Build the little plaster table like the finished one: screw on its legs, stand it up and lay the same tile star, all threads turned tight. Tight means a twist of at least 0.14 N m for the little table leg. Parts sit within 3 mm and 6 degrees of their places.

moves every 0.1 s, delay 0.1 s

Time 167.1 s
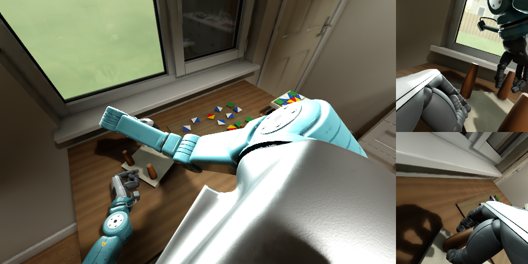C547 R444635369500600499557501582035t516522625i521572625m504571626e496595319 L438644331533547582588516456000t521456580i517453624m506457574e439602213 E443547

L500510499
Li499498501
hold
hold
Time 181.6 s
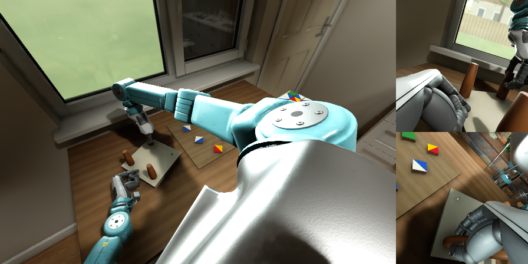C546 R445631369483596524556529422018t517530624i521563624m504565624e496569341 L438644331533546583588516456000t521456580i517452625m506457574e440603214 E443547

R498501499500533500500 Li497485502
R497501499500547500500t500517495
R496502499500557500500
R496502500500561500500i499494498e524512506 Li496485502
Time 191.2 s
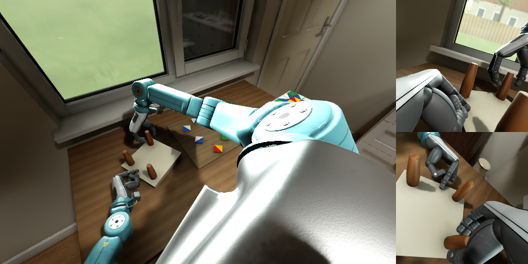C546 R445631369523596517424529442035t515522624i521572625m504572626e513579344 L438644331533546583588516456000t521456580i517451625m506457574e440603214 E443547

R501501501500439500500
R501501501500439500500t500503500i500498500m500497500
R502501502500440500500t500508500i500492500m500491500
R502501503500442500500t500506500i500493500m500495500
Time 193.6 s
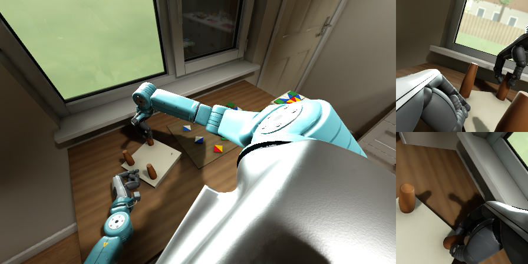C546 R444631369522596482424529558018t515531624i521562624m504566625e520585341 L438644331533546583588516456000t521456580i517451625m506457574e440603214 E443547

R503503503500561498500
R503503502499560498500
R504503501499560499500
R504502500499559499500t502511497i499495499m500494498
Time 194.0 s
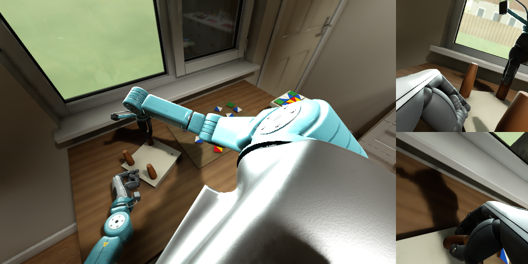C546 R444631370500596471495529596018t515531624i522563624m504566625e515589336 L438644331533546583588516456000t521456580i517451625m506457574e440603214 E443547

R503502500499550498500t500504499i500498499m500498499
R502503499499538498500t499500500i500501500m500501500
R502502499499521499500t499499500i500501500m500502500
Rt500498500i500502500m500502500
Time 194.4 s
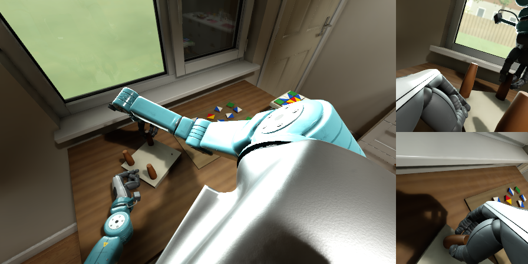C546 R444631370482596477554529579021t515530624i522565624m504567625e505591331 L438644331533546583588516456000t521456580i517451625m506457574e440603214 E443547

R500502500499501499500t500498500i500502500m500503500
Rt500494500i500504500m500504500
Ri499506500
Ri499506501
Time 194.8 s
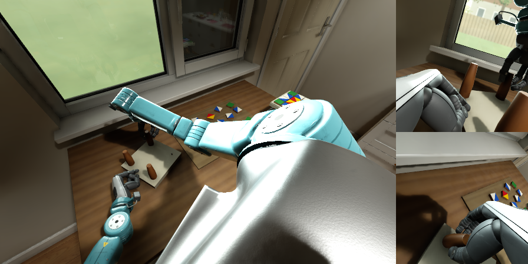C546 R445631370482596477556529577029t515525624i522568624m504571625e504591330 L438644331533546583588516456000t521456580i517451625m506457574e440603214 E443547

R499502501501491499500t500498500i500503501
R498502501503480498500i500500501
R498503501504466498500e520500510
R497503501504454499500
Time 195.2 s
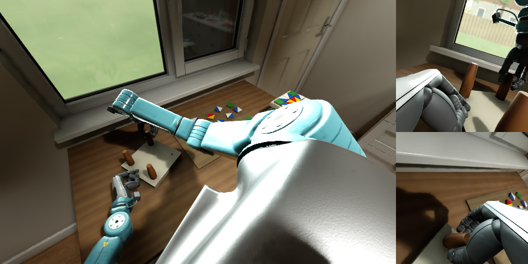C546 R444631369488597477541526588034t515523624i521572626m504572625e506591331 L438644331533546583588516456000t521456580i517451625m506457574e440603214 E443547

R498503500504448500500
R498504499504447500500
R498503499504446501500
R498503499503446502500
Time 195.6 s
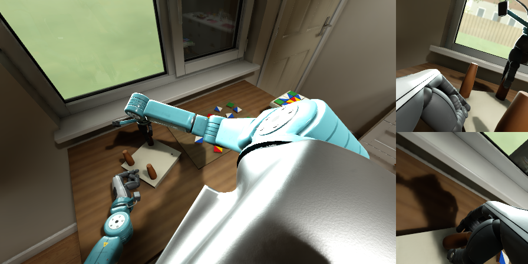C546 R444633369506598481470520593034t515522624i521572626m504572625e518591336 L438644331533546583588516456000t521456580i517451625m506457574e440603214 E443547

R499503500503447503500
R500503500502447504500
R501503500501446504500
R501503501501446505500
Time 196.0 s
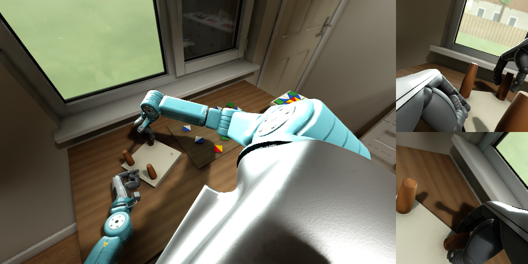C546 R445633368513599494412514545034t515522624i521572626m504572625e528587341 L438644331533546583588516456000t521456580i517451625m506457574e440603214 E443547

R500502501500447505500
R500503502499447505500i500498500
R500503502498446505500t500506501i500492500m500494501
R500503502497446505500t500511501i500489500m500489501
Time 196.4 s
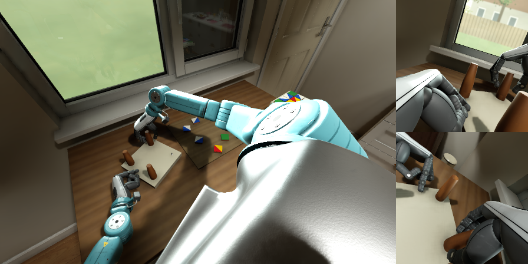C546 R445634369508600502405508471033t515523624i521571626m504571625e527582344 L438644331533546583588516456000t521456580i517451625m506457574e440603214 E443547

R499503502497453504500t500505499i500496499m500498499
R498503503497462503500t501514496i499491497m500497498
R499503503498476502500t502522491i499486494m500495496
Rt502527489i499482493m500492497
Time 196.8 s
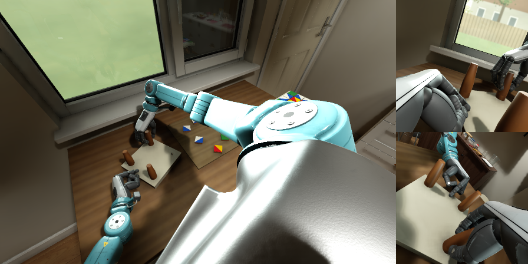C546 R445635369500600500439500421021t516529624i521565625m504566624e508575344 L438644331533546583588516456000t521456580i517450625m506457574e440603214 E443547

R499502501500505500500i499482493 Li497486502
R499502501501516499500t501527489i499480493m501492497
R499502502501528499500
R499502502500537500500
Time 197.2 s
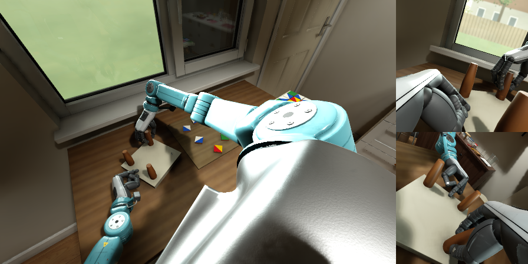C546 R445635369501600500431501428019t515530624i520564625m504565624e508576344 L438644331533546583588516456000t521456580i517450625m506457574e440603214 E443547

R500502502500542501500i500481493
R500502502500543500500
R500502502500537500500e534505499
R500502502500530501500
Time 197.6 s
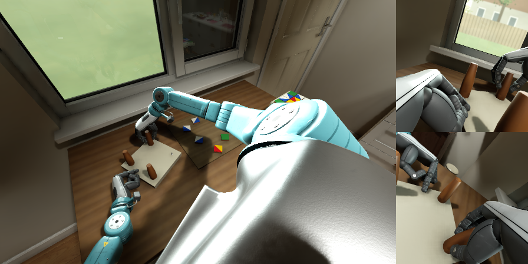C546 R445635369501600500402501478018t513531623i522563625m505565624e527583344 L438644331533546583588516456000t521456580i517450625m506457574e440603214 E443547

R500501502500519501500
hold
Rt506526490m500490497 Li497487502
hold
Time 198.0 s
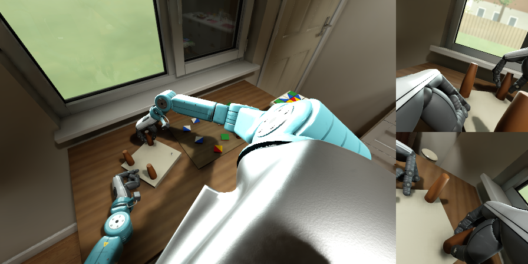C546 R445635369499600500400499500018t513531623i523563625m505566624e534584343 L438644331533546583588516456000t521456580i517450625m506457574e440603214 E443547

hold
R500502502500508499500
R500502502500517499500
R500502502500521499500
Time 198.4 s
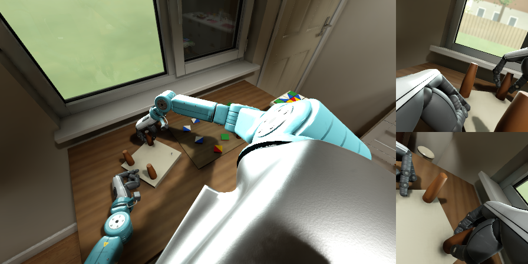C546 R445635369499600500400499508018t514531623i523563625m504565625e535584343 L438644331533546583588516456000t521456580i517450625m506457574e440603214 E443547

R500502502500521499500 Li496487502
R500502502500521499500t507526490m500490496
R501502502500521500500
R501502503500521500500
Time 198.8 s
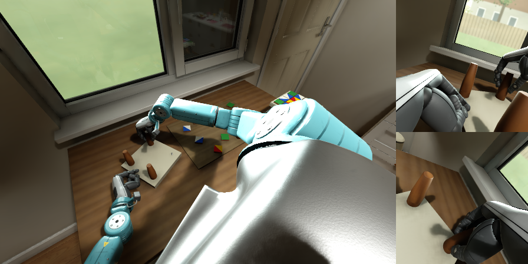C546 R445635369499600500407500537018t512531623i523563625m504565625e537586341 L438644332533546583588516456000t521456580i517450625m506457574e440603214 E443547

R499501501500500500500 Li497488502
Rt510526490
hold
R500501501
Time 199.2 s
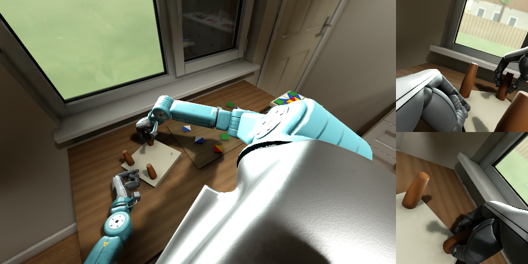C546 R444635369499600500408499540018t513531623i523563625m504565624e537587341 L438644331533546583588516456000t521456580i517450625m506457574e440603214 E443547

hold
hold
R500501502500506499500
R500501503500514499500
R501501503500514499500
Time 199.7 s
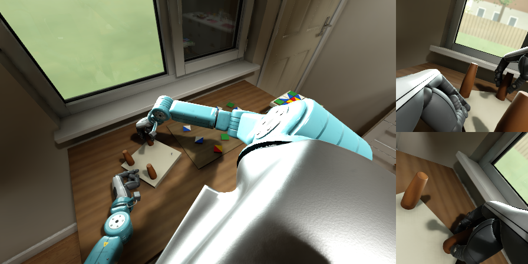C546 R445635369499600500411499545018t513531623i523563625m504565624e537587340 L438644332533546583588516456000t521456580i517450625m506457574e440603214 E443547

Rt510527490i497481493
hold
hold
R501501503500502499500
R501501503500507499500t511526490
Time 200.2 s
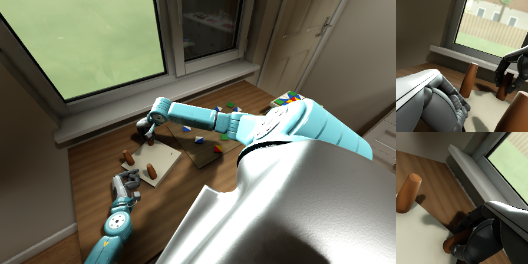C546 R445635369500600500415500553018t513531624i523563625m504565624e536589339 L438644332533546583588516456000t521456580i517450625m506457574e440603214 E443547

R501501503500510499500
R501501503500508500500
R501501503500504500500
Rt511525490i497482493
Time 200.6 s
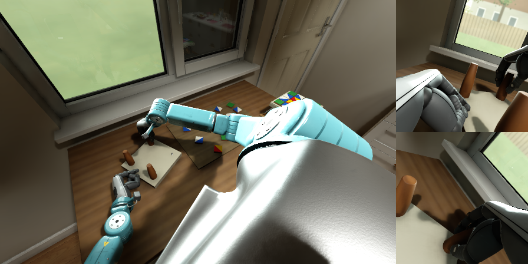C546 R445635369500600500420500560018t514531624i523563625m504565624e535590338 L438644332533546583588516456000t521456580i517450625m506457574e440603214 E443547

hold
hold
R500501501500500500500
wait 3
R500501501500500500500t504522491
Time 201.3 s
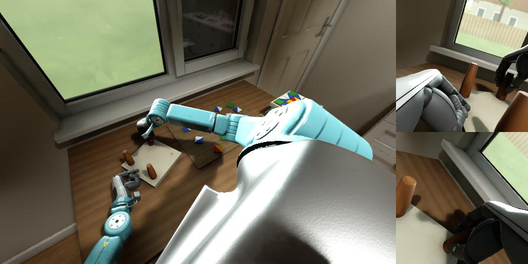C546 R445635369499600500420500560016t519533623i523563625m504565624e535590338 L438644332533546583588516456000t521456580i517450625m506457574e440603214 E443547

Rt497517493i497482492m501489495
R501501501t492513495i499487495m501492498
hold
Rt495508497i500490497
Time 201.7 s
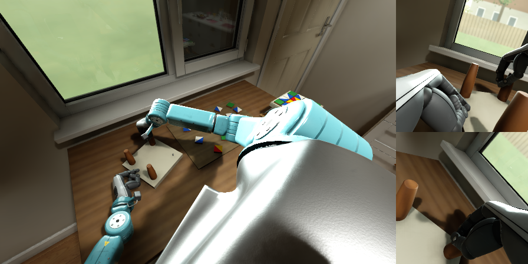C547 R444635369499600500420499560000t525547618i521555623m504560623e535590338 L439644332533546582588516456000t521456580i517450625m506457574e441603214 E443547

Rt494498500i499498499m500500499
Rt491481504i500512502m500509501
Rt490471505i500521503m500513502 Li497489502
Rt490470505m500513502
Rt490477502
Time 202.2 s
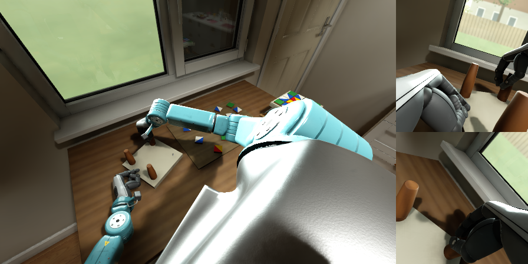C546 R444635369499600500420499560019t522533622i521566625m504568625e535590338 L439644332533546582588516456000t521456580i517450625m506457574e441603214 E443547

Rt496492500i500503499m500503500
Rt500501500
Rt502504500
Rt501504501i501500500
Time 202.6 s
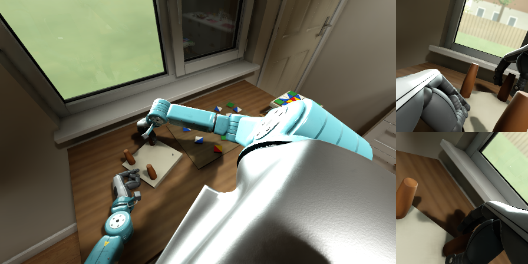C547 R445635369499600500420499560045t514515624i521576625m504576625e535590338 L438644332533546583588516456000t521456580i517450625m506457574e440603214 E443547

Rt501502500
Ri500499500 L495511497
Li497490501
hold
hold
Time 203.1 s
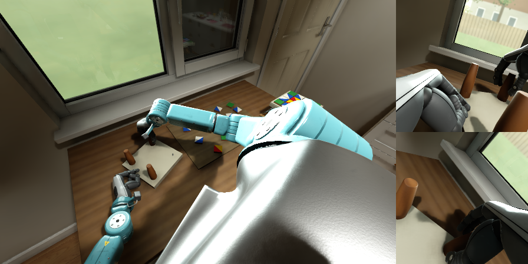C547 R445635369499600500420499560042t515518624i521575625m504576625e535590338 L438644332533546583588516456000t521456580i517450625m506457574e440603214 E443547

R499486502500501499500
R500470503
R501459506500499499500
R506458510500496499500
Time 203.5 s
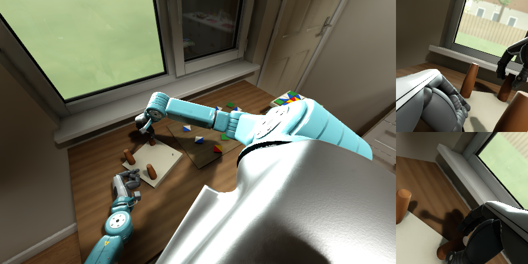C547 R445627370500600500421500561042t515518624i521575625m504576625e535588340 L438644332533546583588516456000t521456580i517451625m506457574e441603214 E443547

R522468520500488499500
R540483528499481499500
R553493528499477500500
R558496523499476500500
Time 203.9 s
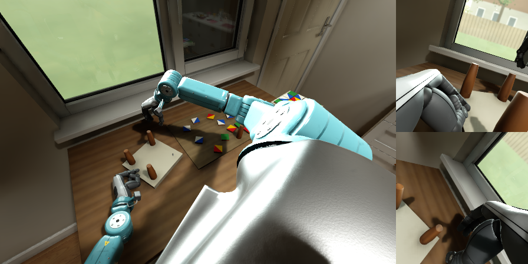C547 R457615378501600500410501544042t515518624i521575625m504576625e543579345 L438644332533546583588516456000t521456580i517451625m506457574e440603214 E443547

R560498518500476500500
R560499515500477500500e542465497
R560500512500477500500e534474493
R560501510499476500500e526489490
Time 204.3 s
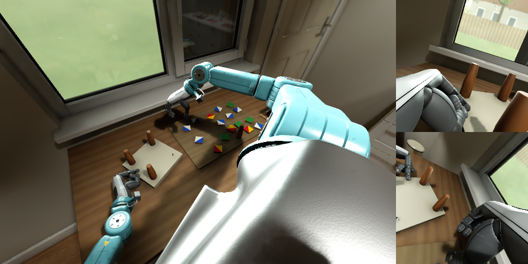C547 R482614385501600501401500512042t515518624i521575625m504576625e564564346 L438644332533546583588516456000t521456580i517450625m506457574e440603214 E443547

R562502509499476499500
R563504507499476499500
R563505506500476499500
R563506504499476499500
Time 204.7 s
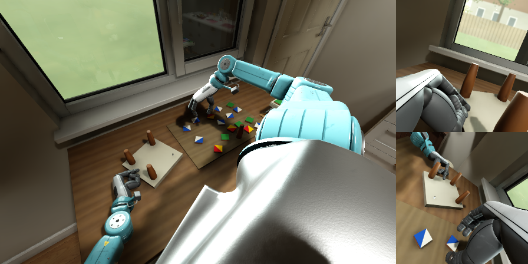C547 R508614388500600501403500477042t515518624i521575625m504576625e573562341 L438644332533546583588516456000t521456580i517450625m506457574e440603214 E443547

R563507501499476499500
R563509499499476499500 Li496489502
R562512495499476498500
R559514491499477498500e506495497
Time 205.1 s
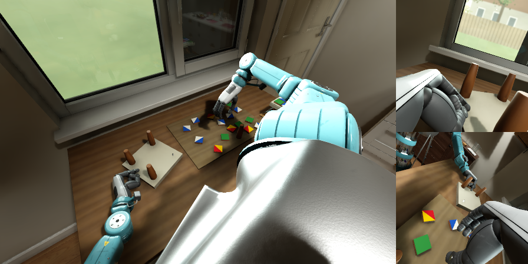C547 R535616389499600502416500446042t515518624i521575625m504576625e576563339 L438644332533546583588516456000t521456580i517450625m506457574e440603214 E443547

R547516486499480498500e508498494
R533515485499485498500
R518511490499492499500
R506505496500497499500
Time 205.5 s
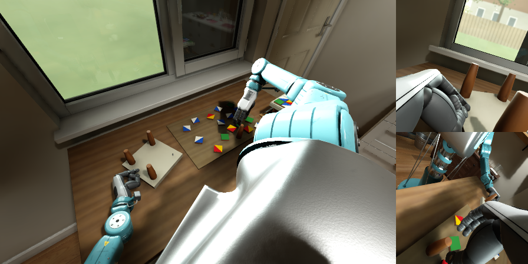C547 R552622384499600502433501426042t515518624i521575625m504576625e578563337 L438644332533546583588516456000t521456580i517450625m506457574e440603214 E443547

hold
R499501500
hold
R499507500499500499500
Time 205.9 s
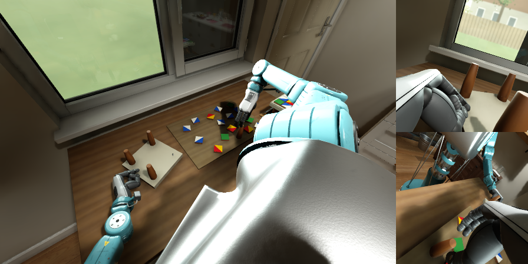C547 R553622383500600502433501425042t515518624i521575625m504576625e579563336 L438644332533546583588516456000t521456580i517450625m506457574e440603214 E443547

R499516500498499499500
R499525500498499500500
R499529500
R498529500
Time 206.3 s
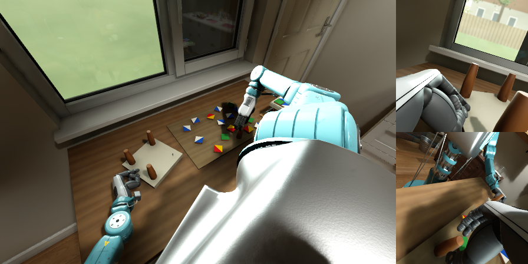C547 R553629383500600500434500425042t515518624i521575625m504576625e577565337 L438644332533546583588516456000t521456580i517450625m506457574e440603214 E443547

R499526501
R499519501t500505500i500495500m500494500
R499510501t500510500i500489500m500489500
Rt500511500i500488500m500488500
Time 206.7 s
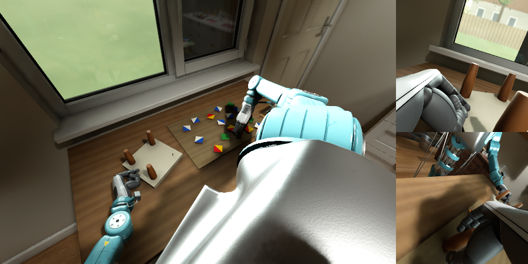C547 R553639382500600500434500425037t515520624i521572625m504572626e573569338 L438644332533546583588516456000t521456580i517450625m506457574e440603214 E443547

Rt500510500i500493500m500494500
Rt500499500m500495500
Rt500504499i500496499m500498499
Rt501511496i500491497m500496497
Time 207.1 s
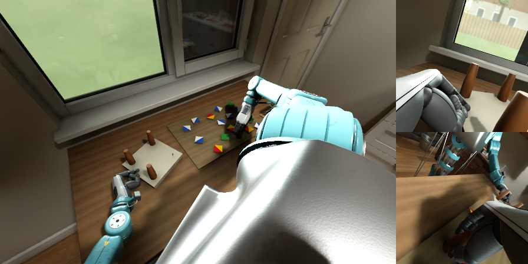C546 R553639383500600500434500425023t515526625i521565626m504564626e572570338 L438644332533546583588516456000t521456580i517450625m506457574e440603214 E443547

Rt502518494i500489496m500495497
R497492500499499500500t501517495
R494478498499498500500t501517495i499490497m500494498
R481472494500494499500t501511498i499493499m500495499e512485498
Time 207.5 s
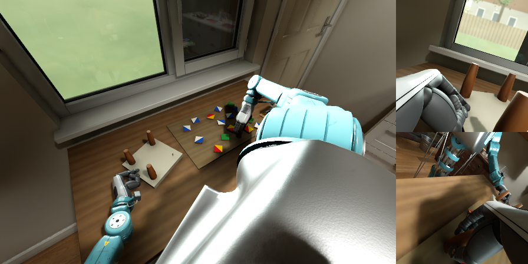C547 R552636382500600499435499424020t515528624i522562625m504564625e573569338 L438644332533546583588516456000t521456580i517450625m506457574e440603214 E443547

R460477486500487500500e505489501
R443484481500482500500i499493498
R438489479499481500500t501513497m501495498
R437492478499481500500t501515496i499491497m501494498
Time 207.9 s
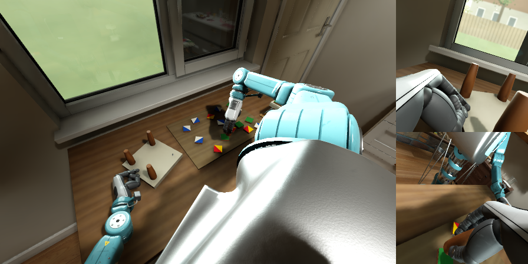C546 R535628376501600500451501413020t515528624i521562626m504564625e575565339 L438644332533546583588516456000t521456580i517450625m506457574e441603214 E443547

R437494478499480501500t501516495i499490497 Li497490501
R437496479500480501500t501517494i499490496
R436497479500481501500t501517495e456518512
R435499478500481501500m500493497e451514512
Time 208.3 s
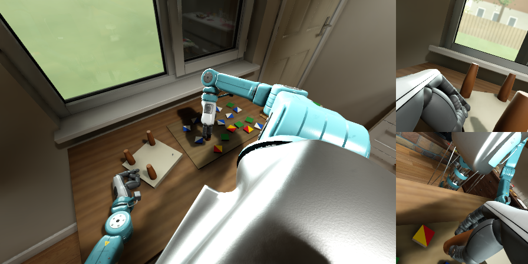C547 R509625367501600500477500403019t515528624i521562625m504564626e563569344 L438644332533546583588516456000t521456580i517450625m506457574e441603214 E443547

R436500479500481500500e447507512
R438502479500481500500e444502510
R441504481500482501500e443502505
R453508484499485501500e452502501
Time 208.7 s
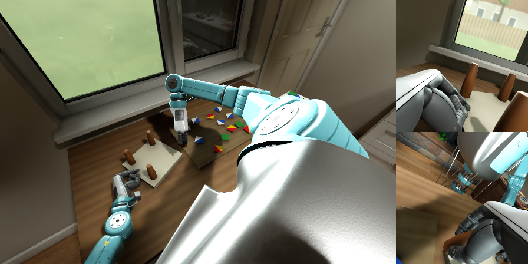C547 R483625358501600500505500400019t515528624i521562625m503563625e541573349 L438644332533546583588516456000t521456580i517451625m506457574e441603214 E443547

R470515490500490500500e467502498
R485515496500495500500
R494509499t500511497i500494498m501496498
hold
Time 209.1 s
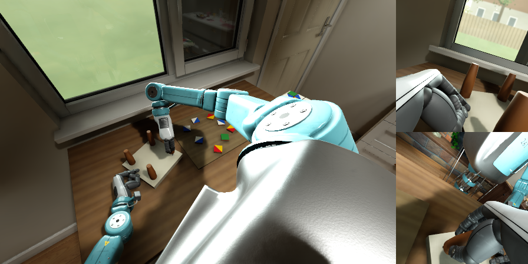C547 R472630354501600500518500402019t515528624i521562625m503563625e525574349 L438644332533546583588516456000t521456580i517451625m506457574e441603214 E443547

hold
Li496489502
R499500500501500500500
R499500498506500498500
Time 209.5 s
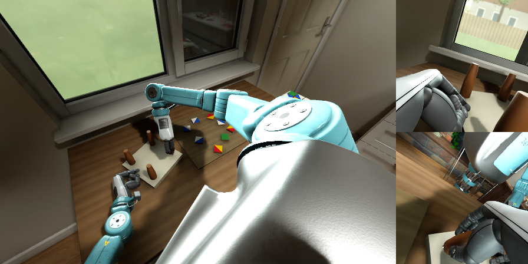C547 R472630354501600500518500402020t515528624i521563625m504564625e525574349 L438644332533546583588516456000t521456580i517451625m506457574e441603214 E443547

R499501495511500495500
R498502494513501494500
R498501494513500493500
R498501494513500493500
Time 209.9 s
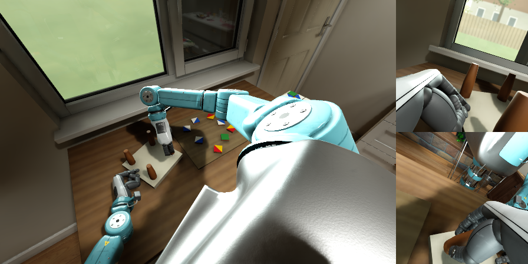C547 R472631352508598515518514403020t515528624i521563625m504564625e526574349 L438644332533546583588516456000t521456580i517450625m506457574e441603214 E443547

R498501494514500493500
R498502494514500494500
R498502494512500494500
R499501496507500496500
